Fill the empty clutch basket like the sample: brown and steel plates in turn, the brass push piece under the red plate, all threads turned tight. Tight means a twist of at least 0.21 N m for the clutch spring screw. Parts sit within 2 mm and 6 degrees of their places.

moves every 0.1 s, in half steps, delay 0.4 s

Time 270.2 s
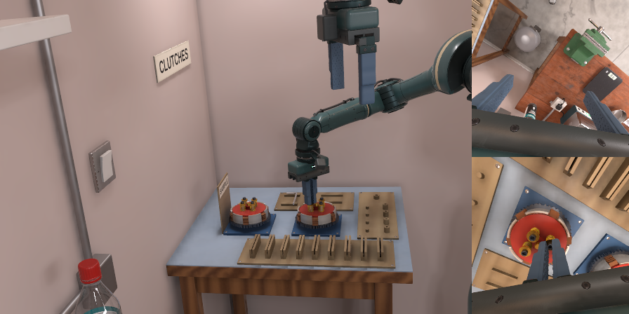C518 R537663625498600500404498471007e605600659 L541551465500600500519500402110e612516448

R500502500500526500500
hold
hold
R500502500500500500510
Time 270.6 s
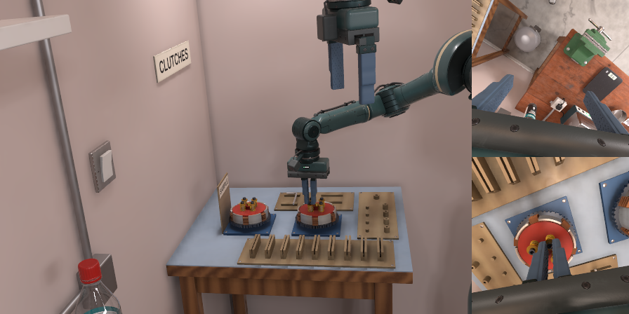C518 R537663626499600500409499542008e605603658 L541551465500600500518500402110e612516449

R500502500500500500505
hold
R499500499
R499494499
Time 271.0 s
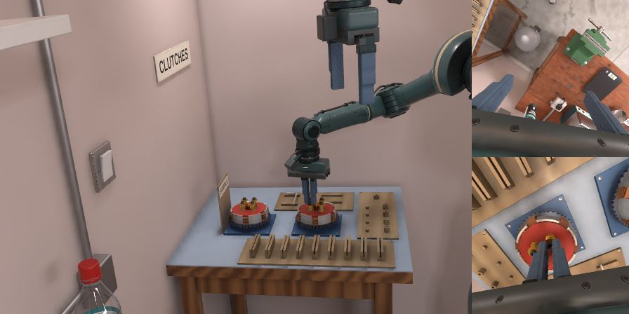C518 R537663626499600500410499544014e605603658 L541551465500600500519500402110e612516448

R500484500
R500482500
R500490500
hold
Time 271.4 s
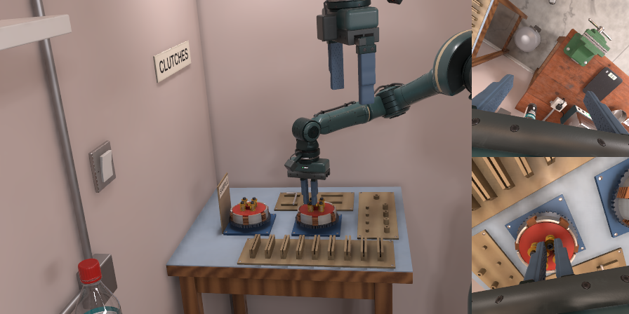C518 R537663626499600500410499544013e605603658 L541551465500600500519500402110e612516448

hold
Re498490504
Re495480507
Re492472510
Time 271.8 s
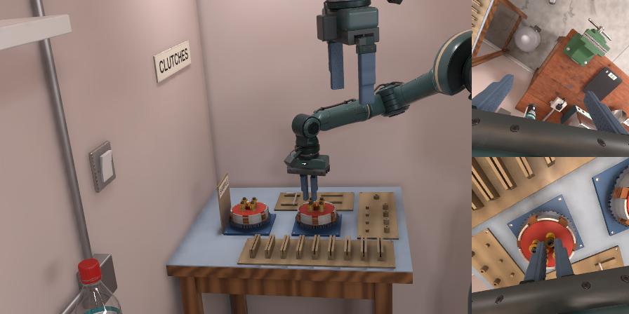C518 R537661626499600500410499544013e605602659 L541551465500600500519500402110e612516448

Re492472510
Re491470508
hold
hold
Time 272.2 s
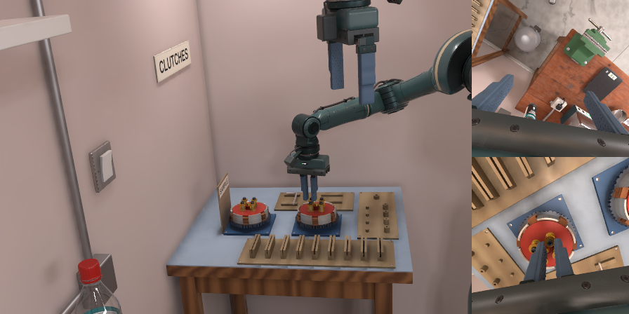C518 R537661626499600500410499544013e604599660 L541551465500600500519500402110e612516448

hold
hold
R499496511501476501500
R497490524501450504500
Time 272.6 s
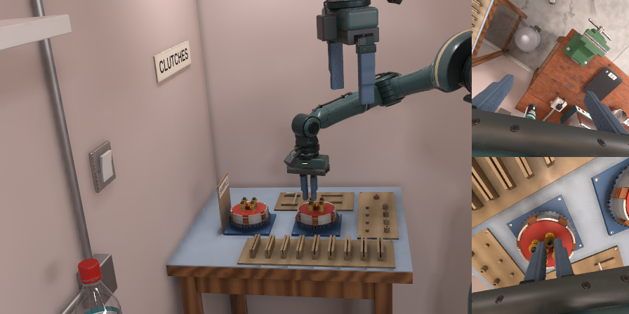C518 R537660626499600500410499544013e603595661 L541551465500600500518500402110e612516448

R495486537503428506500
R493486546504408507500
R492492551505400506500
R492496551508396506500
R493502549508398506500
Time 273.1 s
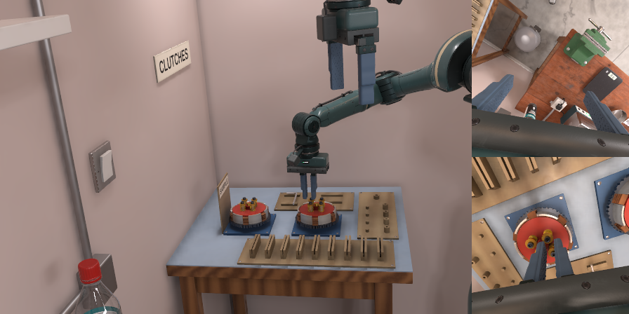C518 R537659629496600500402496520013e605591663 L541551465500600500519500402110e612516448

R495508551510396505500
R495512548513398505500
R493516549514398506500
R492520548515396505500
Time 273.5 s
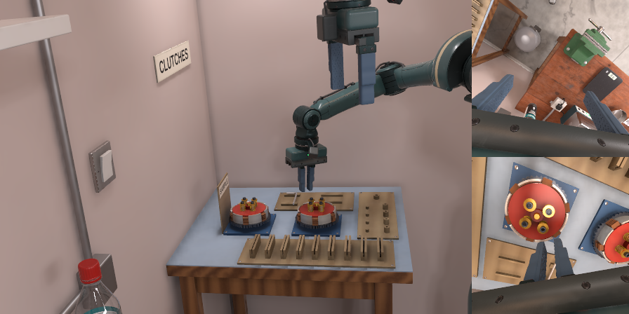C518 R535658641490599501420493440013e609586666 L541551465500600500519500402110e612516448

R492522548517398504500
R495528548518398505500
R495532548518396505500
R493532546521398505500
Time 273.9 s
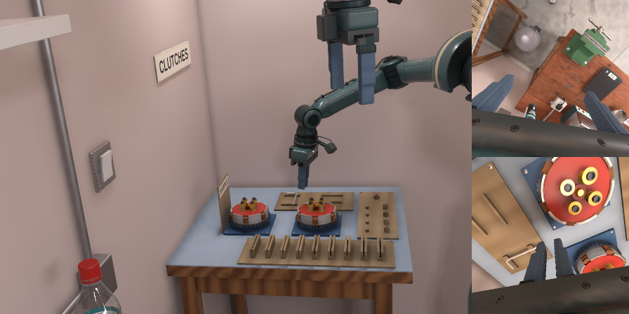C518 R533661652484599503485500401013e611583667 L541551465500600500519500402110e612516448

R493532546522400504500
R494530544522406504500e496502498
R494528538521416502500
R494520529518438502500
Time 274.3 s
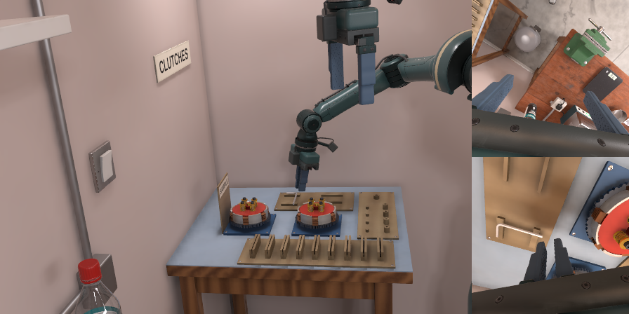C518 R532666662479598503550513414013e612583668 L541551465500600500519500402110e612516448

R498514518511460501500
R498506510506478500500
R500502503
hold
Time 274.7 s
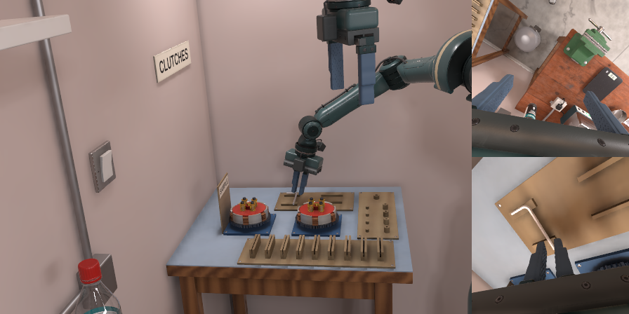C518 R531673671475597505590525465013e611585667 L541551465500600500519500402110e612516449

hold
hold
R499504501
R496508501
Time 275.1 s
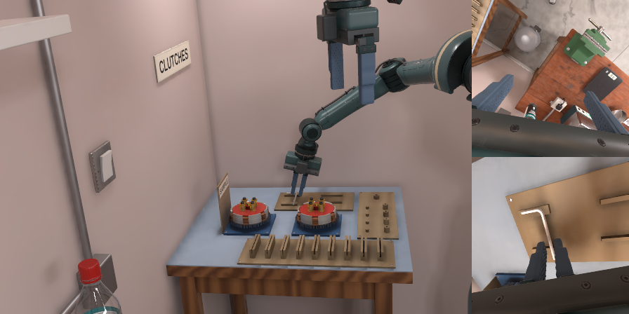C518 R531674672474596505594527479013e611585667 L541551465500600500519500402110e612516449

R494510500
R496510501501500501500
R497510503
R499512501
R496512501
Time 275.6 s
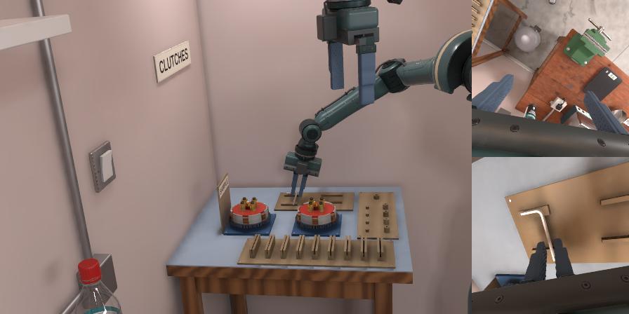C518 R530675672474596505594527479013e610587666 L541551465500600500519500402110e612516449

R496510501
R496510501
R497510500
hold
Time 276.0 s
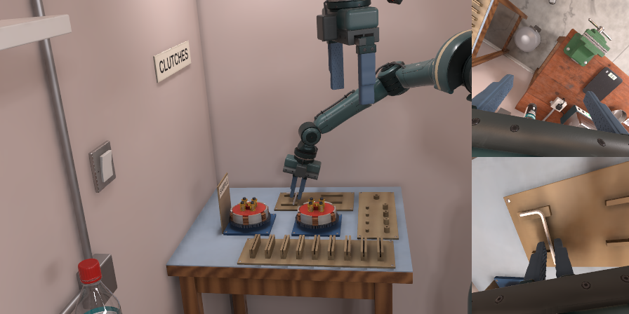C518 R530678673473596506594527479013e609589666 L541551465500600500519500402110e612516449

R500502500
hold
hold
R500500500500498500486
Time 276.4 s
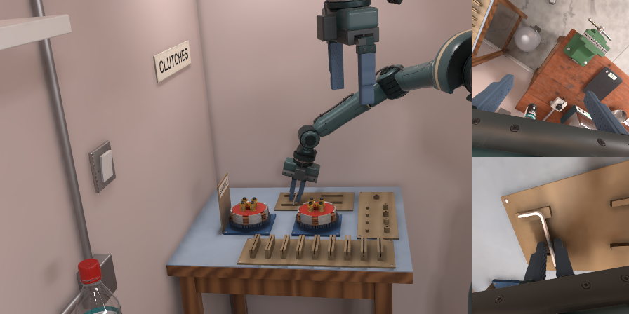C518 R529680673473596506594527479013e609590665 L541551465500600500519500402110e612516449

hold
R500500503500500500500
hold
R500492497500498500500
R503476494503494500500
R509464486510478505500
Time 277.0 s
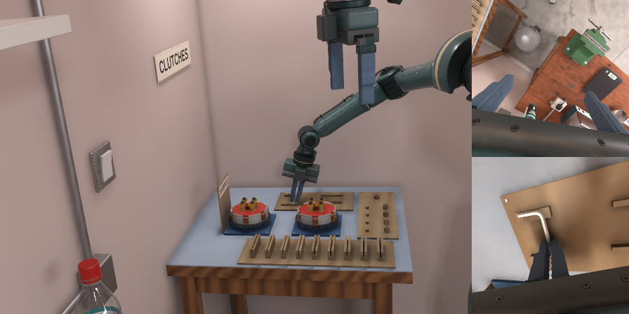C518 R529680673473596505594527480004e609590665 L541551465500600500519500402110e612516449

R520466471522448510500
R530472462533426513500
R534478463540416512500
R533482468546414512500
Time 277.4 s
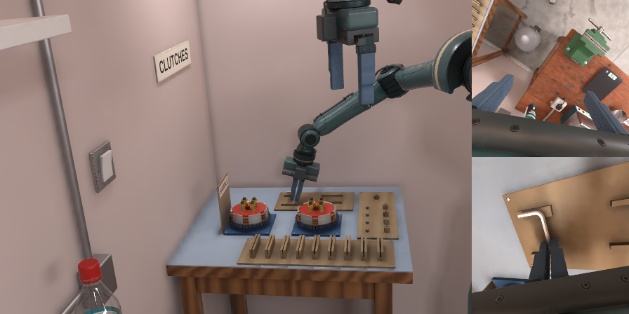C518 R529676672472596506595528484004e611586667 L541551465500600500519500402110e612516449

R528486474550416511500
R525484480555416510500
R521480484558418507500
R516478485562420506500
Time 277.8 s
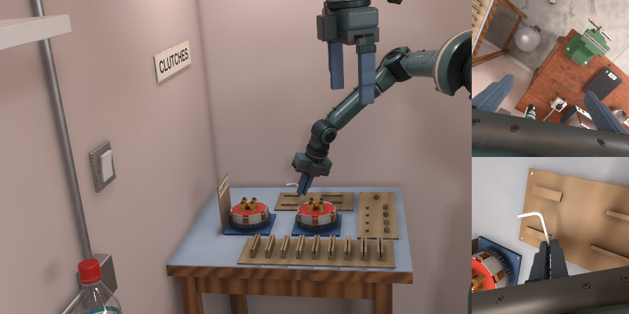C518 R536670664457589514580530552004e617574670 L541551465500600500519500402110e612516449

R512474486566426505500
R512470484571428503500
R511468479574430501500
R511464474575434499500
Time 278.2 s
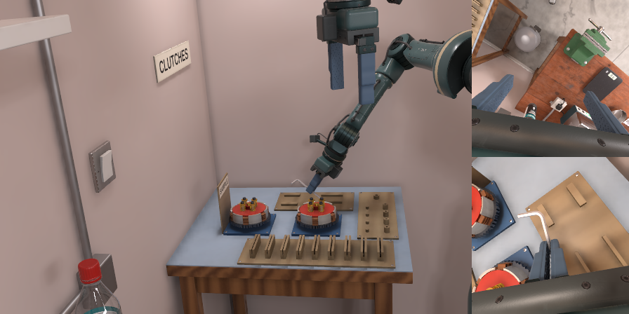C518 R541667660444580519537504593004e619568671 L541551465500600500519500402110e612516449

R514462465579438498500
R518462460579442498500
R519466458572452496500
R519472464560462497500
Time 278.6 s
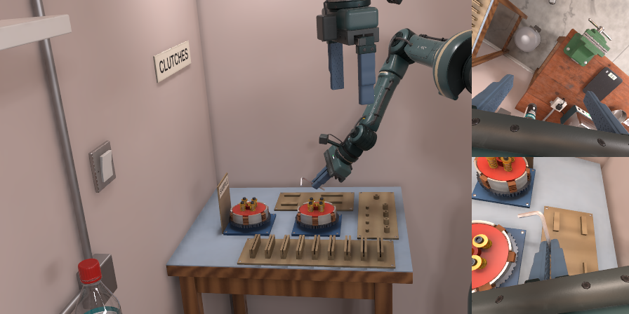C518 R545660655429566526481447583004e619565671 L541551465500600500519499402110e612516449

R514480474541474498500
R509488483526486498500
R506496492
R501500499
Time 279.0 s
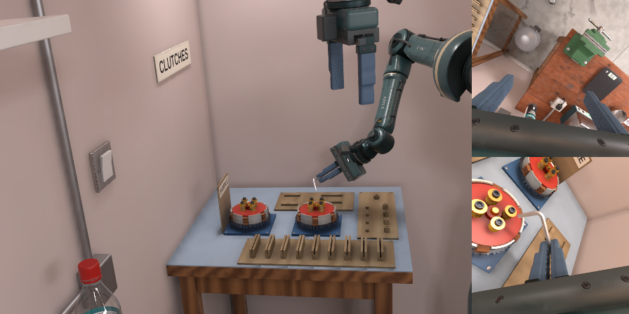C518 R548653647421553530458417537004e619567671 L541551465500600500519500402110e612516449

R500500500500500500500
hold
hold
R499508501508500515500
